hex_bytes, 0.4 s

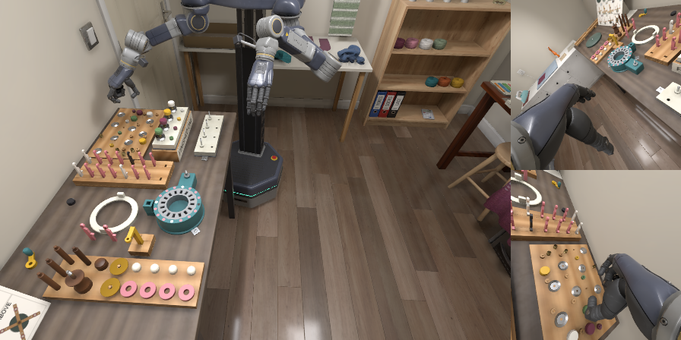R -528 623 992, 0 100 0, -77 0 -64, 28, tips 15 16 108, 16 77 108, 6 43 74, -10 40 66, -21 39 60. L 5 521 828, 0 100 0, 26 0 97, 96, tips 15 12 123, 21 -106 124, 4 -106 125, -13 -107 122, -28 -104 102. Base. Camera 1629, 1 72 69, 100 -1 0

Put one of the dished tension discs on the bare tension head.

79F8DFB717FB807B73B3080C8057F1800810801800800800800800800800800800800800800800800800000800800800800800800800800800800800800800800800800800800
